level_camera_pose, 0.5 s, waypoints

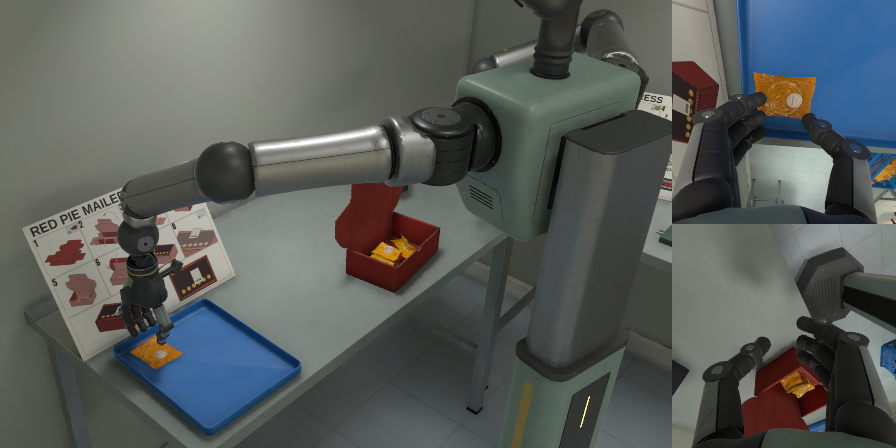R 380 917 1671, 0 99 -16, 39 -15 -91, 30, tips 0 -25 145, 23 23 147, 0 23 146, -23 23 147. L -355 982 1168, 0 100 0, 77 0 -64, 41, tips 0 30 145, 23 -28 146, 0 -29 146, -23 -29 147. Base. Camera 1051, 1 52 85, 100 -2 0
R595729668500599484539485409030t500500500i500500500m500500500r500500500 L411746542500600500577500436041t500500500i500500500m500500500r500500500 B500500500

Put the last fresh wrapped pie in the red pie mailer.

R595729668499599483539485409031t500499500 L412756543500600500576500436042t500501500
